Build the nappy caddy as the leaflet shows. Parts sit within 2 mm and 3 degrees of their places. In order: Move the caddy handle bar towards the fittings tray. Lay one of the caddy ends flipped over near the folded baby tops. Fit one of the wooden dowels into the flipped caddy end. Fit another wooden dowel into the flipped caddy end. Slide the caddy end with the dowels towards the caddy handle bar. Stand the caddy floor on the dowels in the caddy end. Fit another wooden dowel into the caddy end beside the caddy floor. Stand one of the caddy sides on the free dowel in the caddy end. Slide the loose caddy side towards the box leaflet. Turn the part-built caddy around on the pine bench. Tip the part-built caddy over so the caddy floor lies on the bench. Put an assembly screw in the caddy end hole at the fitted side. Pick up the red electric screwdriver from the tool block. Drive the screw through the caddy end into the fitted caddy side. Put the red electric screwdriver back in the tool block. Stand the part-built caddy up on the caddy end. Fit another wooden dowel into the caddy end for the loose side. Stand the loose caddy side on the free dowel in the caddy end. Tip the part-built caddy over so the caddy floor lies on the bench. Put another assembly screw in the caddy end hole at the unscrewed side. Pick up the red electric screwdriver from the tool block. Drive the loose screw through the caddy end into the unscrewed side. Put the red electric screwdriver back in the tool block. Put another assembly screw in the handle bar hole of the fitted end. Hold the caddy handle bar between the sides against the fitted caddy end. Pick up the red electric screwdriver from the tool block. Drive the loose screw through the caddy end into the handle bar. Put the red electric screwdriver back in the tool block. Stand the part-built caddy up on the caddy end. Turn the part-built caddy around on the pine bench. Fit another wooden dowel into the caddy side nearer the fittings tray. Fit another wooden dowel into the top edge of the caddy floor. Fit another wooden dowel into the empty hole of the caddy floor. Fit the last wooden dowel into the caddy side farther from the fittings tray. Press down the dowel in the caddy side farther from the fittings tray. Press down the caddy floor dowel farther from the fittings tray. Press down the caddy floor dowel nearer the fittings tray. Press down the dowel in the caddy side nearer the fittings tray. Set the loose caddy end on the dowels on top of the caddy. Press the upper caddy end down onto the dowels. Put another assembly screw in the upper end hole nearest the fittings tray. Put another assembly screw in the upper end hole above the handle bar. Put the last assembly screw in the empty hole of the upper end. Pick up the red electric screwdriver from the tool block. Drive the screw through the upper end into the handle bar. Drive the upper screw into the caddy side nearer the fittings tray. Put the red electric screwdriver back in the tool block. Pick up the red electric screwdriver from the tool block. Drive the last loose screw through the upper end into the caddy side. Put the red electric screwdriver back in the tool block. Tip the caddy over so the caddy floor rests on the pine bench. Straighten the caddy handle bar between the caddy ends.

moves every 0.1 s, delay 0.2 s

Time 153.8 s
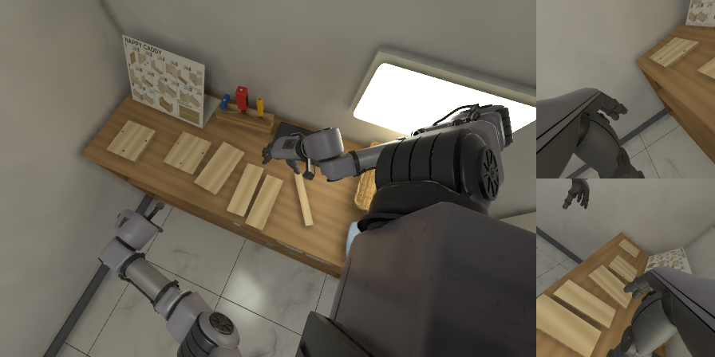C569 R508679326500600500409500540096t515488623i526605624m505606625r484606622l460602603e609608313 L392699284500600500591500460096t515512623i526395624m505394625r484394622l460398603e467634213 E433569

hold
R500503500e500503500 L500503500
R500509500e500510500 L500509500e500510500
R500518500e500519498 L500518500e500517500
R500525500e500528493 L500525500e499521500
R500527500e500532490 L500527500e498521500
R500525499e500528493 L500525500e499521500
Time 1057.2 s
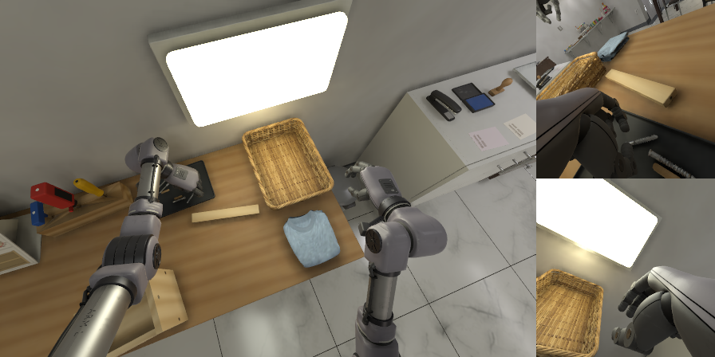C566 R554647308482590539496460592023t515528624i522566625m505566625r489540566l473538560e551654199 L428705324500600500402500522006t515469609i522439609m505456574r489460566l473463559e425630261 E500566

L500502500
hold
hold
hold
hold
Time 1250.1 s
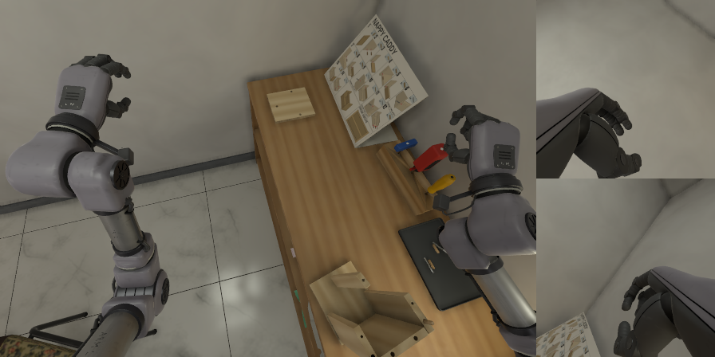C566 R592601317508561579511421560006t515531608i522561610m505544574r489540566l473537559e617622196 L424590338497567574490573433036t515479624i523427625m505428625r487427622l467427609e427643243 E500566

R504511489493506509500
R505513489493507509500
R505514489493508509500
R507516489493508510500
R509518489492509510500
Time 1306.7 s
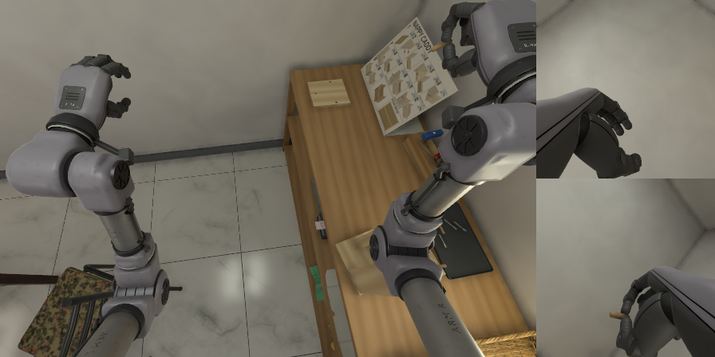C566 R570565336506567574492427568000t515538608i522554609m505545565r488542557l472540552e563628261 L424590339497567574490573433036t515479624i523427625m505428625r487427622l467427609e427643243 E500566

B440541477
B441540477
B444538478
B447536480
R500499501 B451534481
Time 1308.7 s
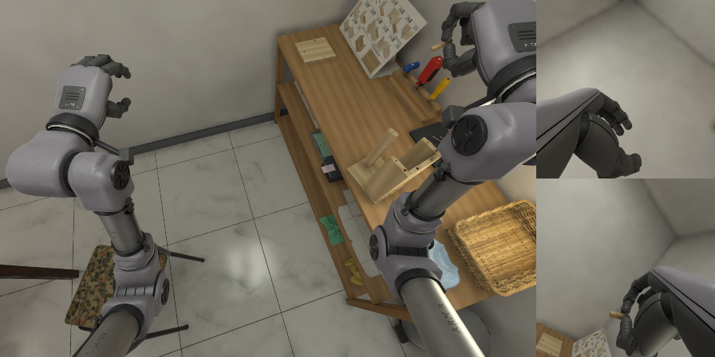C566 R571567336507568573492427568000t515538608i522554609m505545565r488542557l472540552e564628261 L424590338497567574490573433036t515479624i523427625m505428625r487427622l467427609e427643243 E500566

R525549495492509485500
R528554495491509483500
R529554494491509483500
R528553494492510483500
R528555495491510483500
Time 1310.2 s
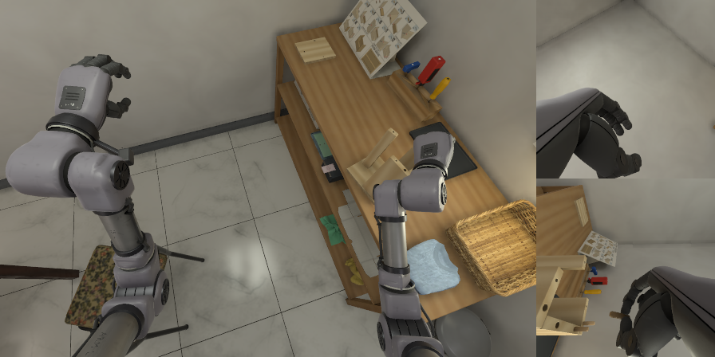C566 R611639326581553525489472595000t515538608i522554609m505545565r488542557l472540552e568651218 L424590338497567574490573433036t515479624i523427625m505428625r487427622l467427609e427643243 E500566

R500499500500500500500
R500499500
R500500500500500499500
R500502500501500495500
R501505500502500490500
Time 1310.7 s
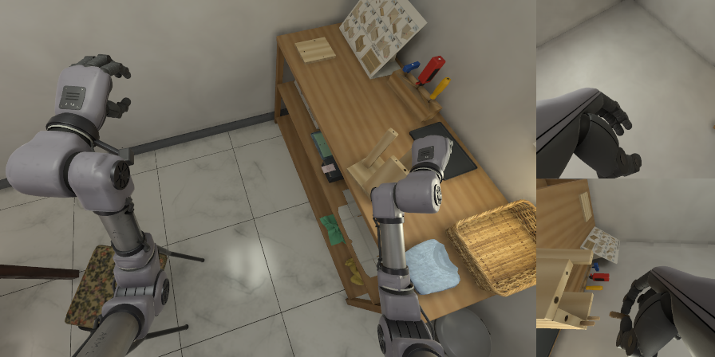C566 R612640325582552524489473596000t515538608i522554609m505545565r488542557l472540552e568651217 L424590338497567574490573433036t515479624i523427625m505428625r487427622l467427609e427643243 E500566

R501509500503500485500
R501510500504500482500
R500511500505500481500
R501511500505499481500
R501512500504499482500
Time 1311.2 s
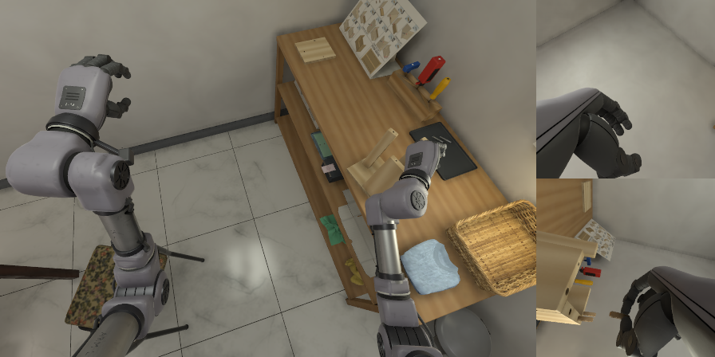C566 R613643326592528526482472594000t515538608i522554609m505545565r488542557l472540552e568651212 L424590338497567574490573433036t515479624i523427625m505428625r487427622l467427609e427643243 E500566

R501515500503499484500
R500519500502499490500
R500519499
R499512499500500499500
hold
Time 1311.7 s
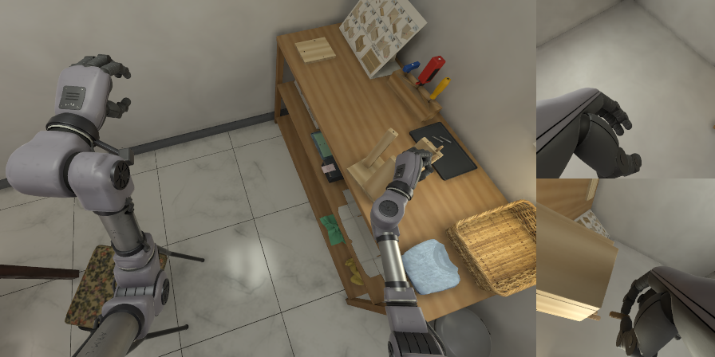C566 R613651326596507528475472593000t515538608i522554609m505545565r488542557l472540552e573651209 L424590338497567574490573433036t515479624i523427625m505428625r487427622l467427609e427643243 E500566

hold
R501500500
hold
R500501500
R500504500
R500508500
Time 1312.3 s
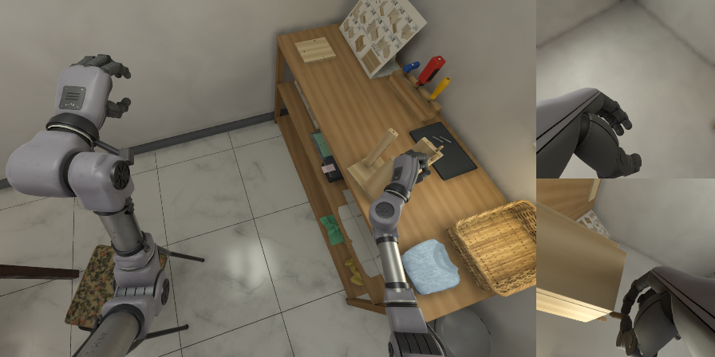C566 R613652325596506528475473593000t515538608i522554609m505545565r488542557l472540552e573651209 L424590338497567574490573433036t515479624i523427625m505428625r487427622l467427609e427643243 E500566

R501507500
R500504500499499499500
R501502501
R501502501500500500500
R502501501
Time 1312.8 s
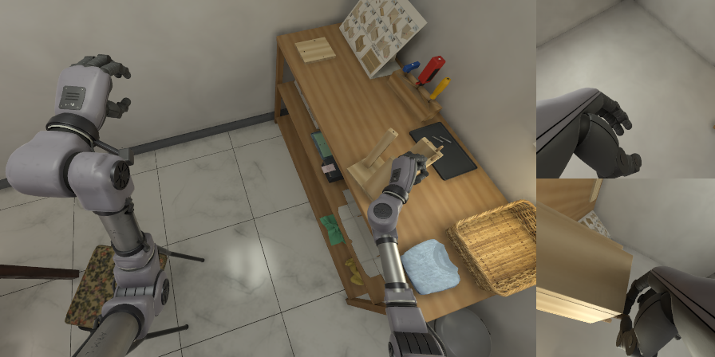C566 R613654325596506528474474593000t515538608i522554609m505545565r488542557l472540552e573651209 L424590338497567574490573433036t515479624i523427625m505428625r487427622l467427609e427643243 E500566

hold
R501500501
R501500501
hold
R500501500
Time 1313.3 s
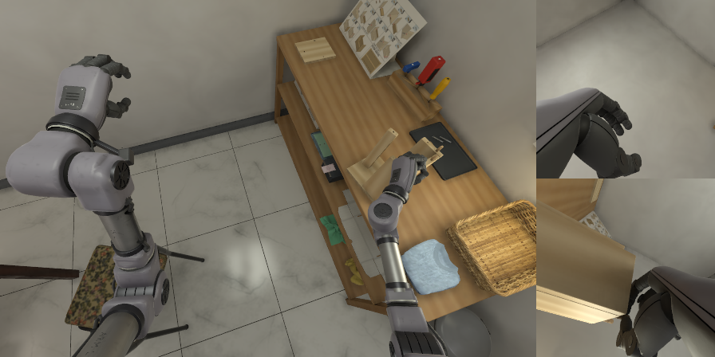C566 R613655326596506528474473593000t515538608i522554609m505545565r488542557l472540552e573651210 L424590338497567574490573433036t515479624i523427625m505428625r487427622l467427609e427643243 E500566

R499501499
hold
hold
Rt501502500i500496498
hold
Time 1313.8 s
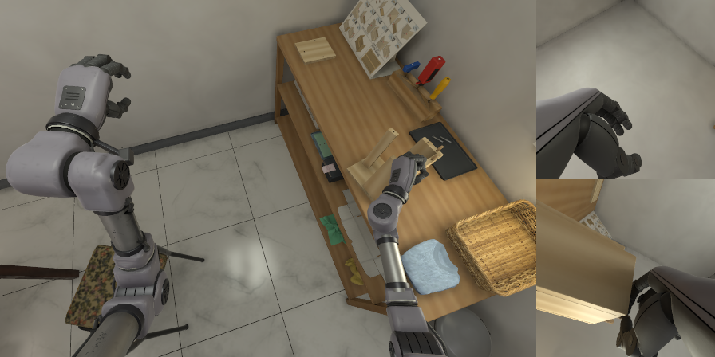C566 R613655326596506528474473593000t515538608i522554609m505545565r488542557l472540552e573651209 L424590338497567574490573433036t515479624i523427625m505428625r487427622l467427609e427643243 E500566

hold
R500501500
R500502500
hold
R500503500
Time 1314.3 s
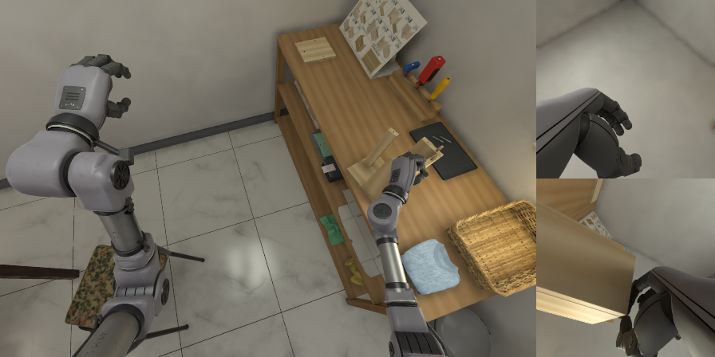C566 R613655326596506528474473593000t515537608i521554609m505545565r488542557l472540552e573651209 L424590338497567574490573433036t515479624i523427625m505428625r487427622l467427609e427643243 E500566

hold
hold
hold
Rt501502499i500498499
Rt500500499i500499500
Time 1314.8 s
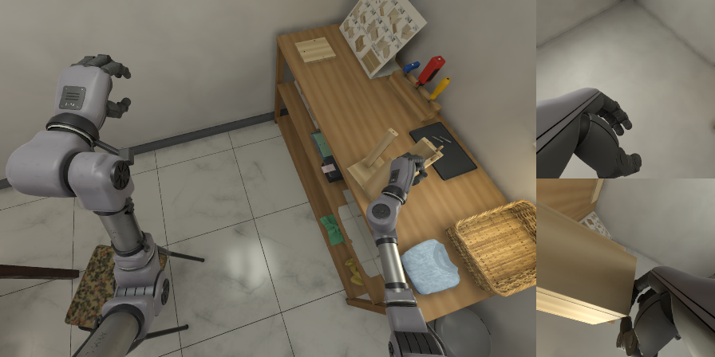C566 R613656326596506528474473593000t515537608i521554609m505545565r488542557l472540552e573651209 L424590338497567574490573433036t515479624i523427625m505428625r487427622l467427609e427643243 E500566

Rt500499500i500501500
Rt500499500
Rt500499500i500502500
Rt500498500i500502500
Rt501494500i501506500
Ri501506500m500499505r500499504l500499503
Ri501505501m500499507r500499505l500499504
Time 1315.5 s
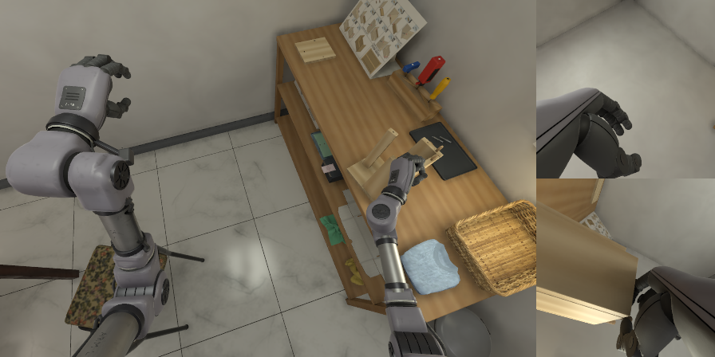C566 R613656325596506528474473593000t514535608i522556609m505545565r488542557l472540552e573651209 L424590338497567574490573433036t515479624i523427625m505428625r487427622l467427609e427643243 E500566

Ri500503501m500499507r500499506l500499505
Rm500500505r500499505l500499504
Rl500499503
Rm500500502
Rr500500501
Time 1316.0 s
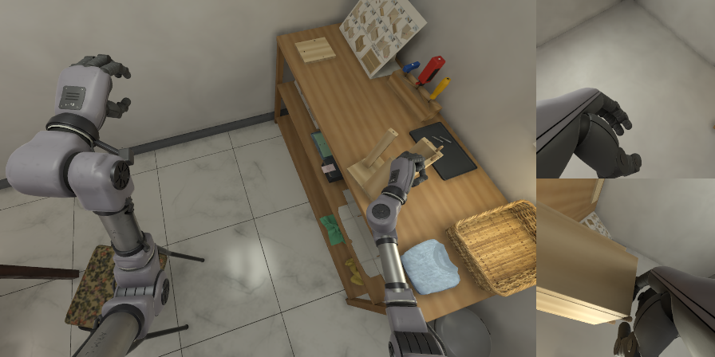C566 R613656326596506528474473593008t515530608i522562610m505543573r489540565l473538558e573651209 L424590338497567574490573433036t515479624i523427625m505428625r487427622l467427609e427643243 E500566

hold
hold
hold
R501500501
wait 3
R490496497
R481491494
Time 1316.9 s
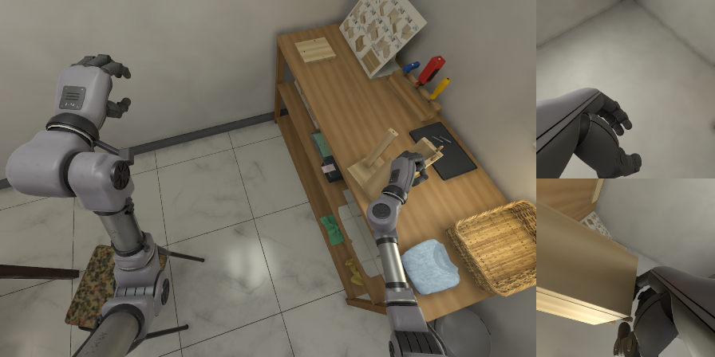C566 R613656326596506528474473593008t515530608i522562610m505543574r489540566l473538559e573651209 L424590338497567574490573433036t515479624i523427625m505428625r487427622l467427609e427643243 E500566

R478481493
R482471494499500500500
R487466496
R490470497
R493476498
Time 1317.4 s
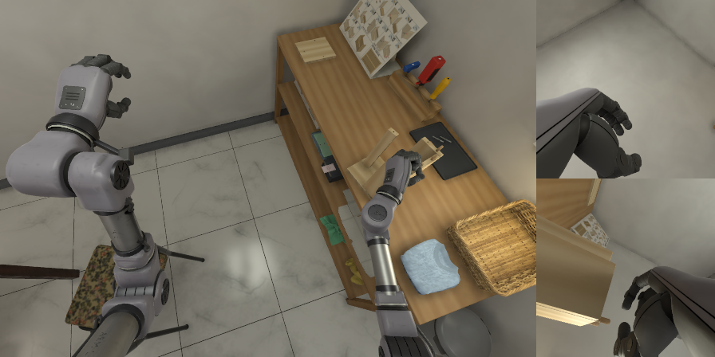C566 R605647323596507528474474593008t515530608i522562610m505543574r489540566l473538559e565653207 L424590338497567574490573433036t515479624i523427625m505428625r487427622l467427609e427643243 E500566

R495482498
R497490499
hold
hold
hold
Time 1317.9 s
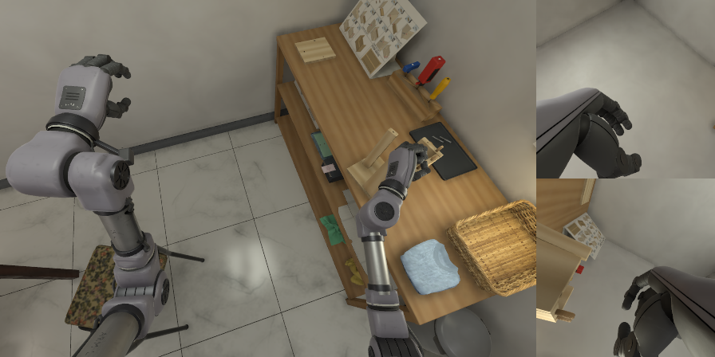C566 R602638322596507528474474593008t515530608i522562610m505543574r489540566l473538559e562653207 L424590338497567574490573433036t515479624i523427625m505428625r487427622l467427609e427643243 E500566

L500485500
L500470501
L500454501
L500448500
L500449499
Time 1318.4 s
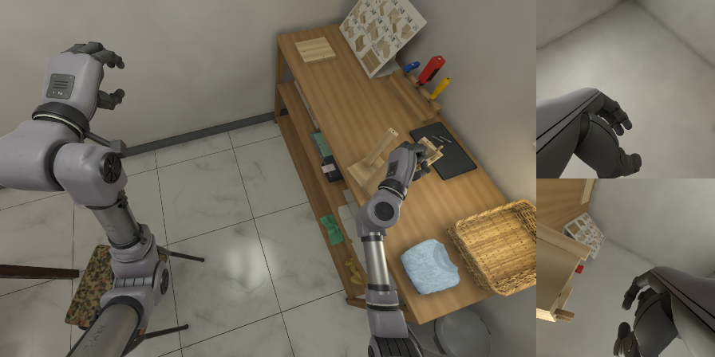C566 R602638322596506528474474593008t515530608i522562610m505543574r489540566l473538559e562653207 L424580339497567574490573433036t515479624i523427625m505428625r487427622l467427609e427638252 E500566

L500455500
L500465500
L500475499
L500487499
L500496500
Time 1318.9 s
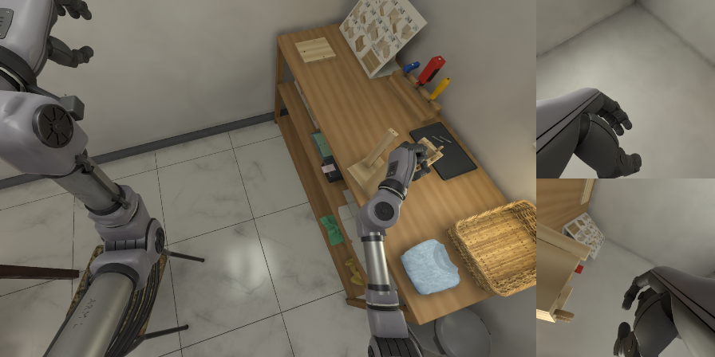C566 R602638322596506528474474593008t515530608i522562610m505543574r489540566l473538559e562653207 L424559338497567574490573433036t515479624i523427625m505428625r487427622l467427609e428622269 E500566

hold
hold
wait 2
B501500499
B502501495
B504503490
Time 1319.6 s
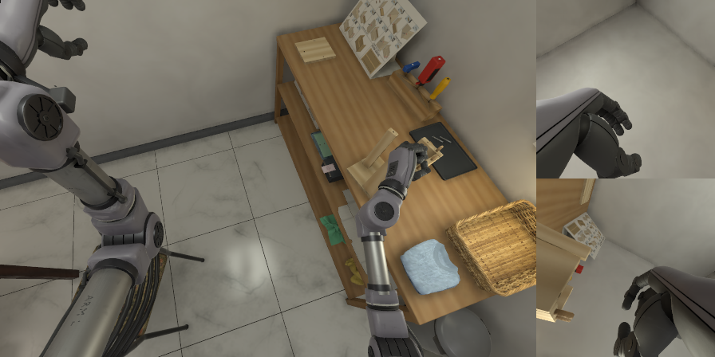C566 R602638322596506528474474593008t515530608i522562610m505543574r489540566l473538559e562653207 L424558338497567574490573433036t515479624i523427625m505428625r487427622l467427609e428621270 E500566

B506504484
B509505478
B511507473
B514509467
B516510462
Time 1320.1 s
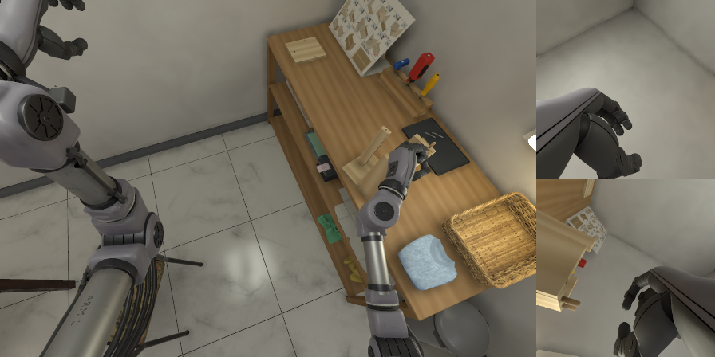C566 R602638322596506528474474593008t515530608i522562610m505543574r489540566l473538559e562653207 L424558338497567574490573433036t515479624i523427625m505428625r487427622l467427609e428621270 E500566

B517510457
B519511452
B521513448
B524514442
B526515438
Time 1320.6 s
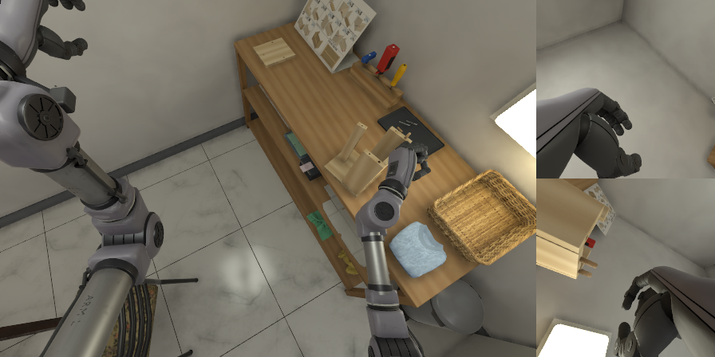C566 R602638322596506528474474593008t515530608i522562610m505543574r489540566l473538559e562653207 L424558338497567574490573433036t515479624i523427625m505428625r487427622l467427609e428621270 E500566

B528516433
B529517429
B530517427
B532518423
B533518420
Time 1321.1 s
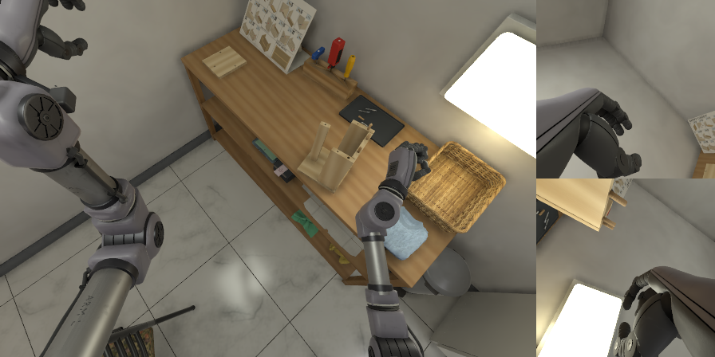C566 R602638322596507528474474593008t515530608i522562610m505543574r489540566l473538559e562653207 L424558338497567574490573433036t515479624i523427625m505428625r487427622l467427609e428621270 E500566

B535519417
B535519417
B536520414
B537520411
B538521409
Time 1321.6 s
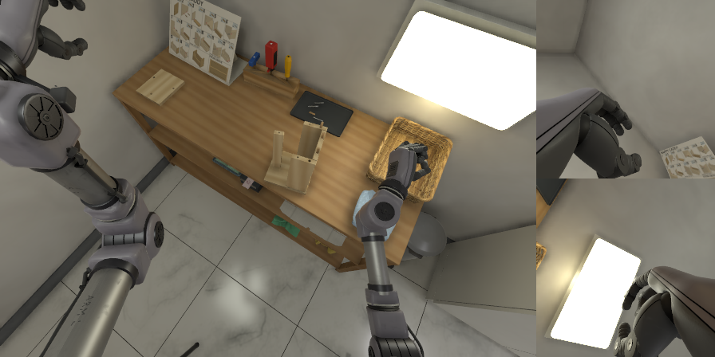C566 R602638322596507528474474593008t515530608i522562610m505543574r489540566l473538559e562653207 L424558338497567574490573433036t515479624i523427625m505428625r487427622l467427609e428621270 E500566

B537520410
B539521407
B539521408
B539521408
B537521410
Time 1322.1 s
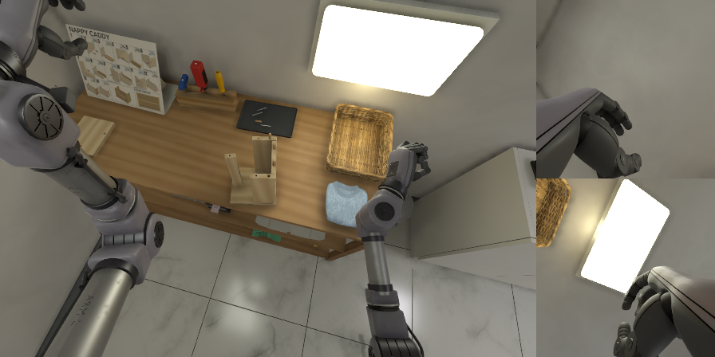C566 R602638322596506529474474593008t515530608i522562610m505543574r489540566l473538559e562653207 L424558338497567574490573433036t515479624i523427625m505428625r487427622l467427609e428621270 E500566

B538521409
B538520410
B537520411
B535519414
B535520414
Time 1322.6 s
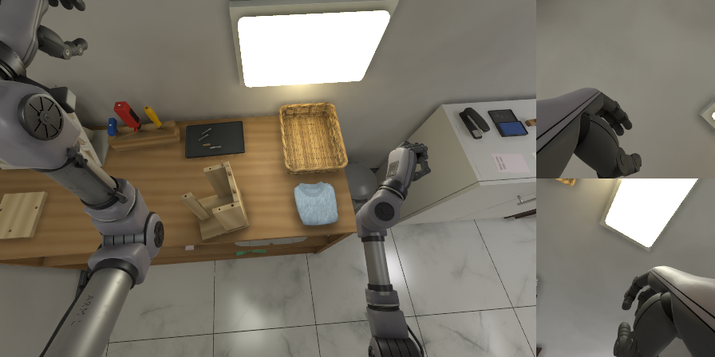C566 R602638323596506529474474593008t515530608i522562610m505543574r489540566l473538559e562653207 L424558338497567574490573433036t515479624i523427625m505428625r487427622l467427609e428621270 E500566

B534519417
B533519420
B532518424
B531517427
B528516433
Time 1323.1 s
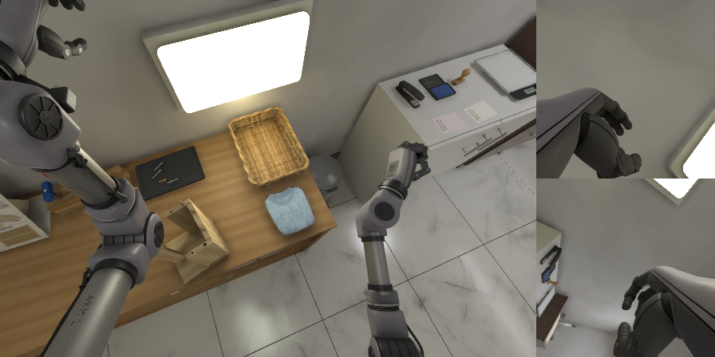C566 R602638322596506528474474593008t515530608i522562610m505543574r489540566l473538559e562653207 L424558338497567574490573433036t515479624i523427625m505428625r487427622l467427609e428621270 E500566

B526515437
B525514439
B523513444
B521512449
B519512454
